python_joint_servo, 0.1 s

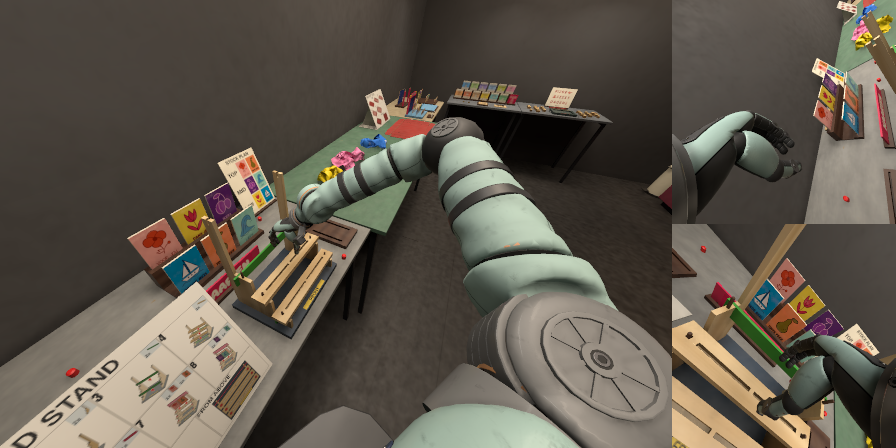R joints 98 60 -116 97 79 -24 49, 545 -183 198, 1 1 -100, 86 52 1, 58, tips 13 4 104, 20 74 105, 5 74 105. L joints 38 102 -15 122 102 -61 48, 450 324 439, 26 -5 -96, -93 25 -26, 18, tips 13 -24 105, 20 -54 105, 6 -54 105. Torso joints 331. Base. Head -33 38. Camera 90 -46 671, 63 -43 -64, -54 -84 3
right.servo_j([1.712, 1.047, -2.016, 1.701, 1.379, -0.413, 0.854])
right.gripper.move(0.058)
right.move_thumb(0.013, 0.004, 0.104)
right.move_index(0.020, 0.074, 0.105)
right.move_middle(0.005, 0.074, 0.105)
left.servo_j([0.656, 1.782, -0.255, 2.135, 1.780, -1.073, 0.845])
left.gripper.move(0.018)
left.move_thumb(0.013, -0.024, 0.105)
left.move_index(0.020, -0.054, 0.105)
left.move_middle(0.006, -0.054, 0.105)
torso.move(0.331)
base.move(0.000, 0.000, 0.000)
head.move(-0.575, 0.659)

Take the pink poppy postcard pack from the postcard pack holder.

right.servo_j([1.742, 1.058, -2.024, 1.710, 1.440, -0.423, 0.814])
right.move_thumb(0.012, 0.003, 0.104)
left.servo_j([0.659, 1.780, -0.256, 2.134, 1.781, -1.076, 0.846])
left.move_middle(0.006, -0.055, 0.105)
head.move(-0.573, 0.660)
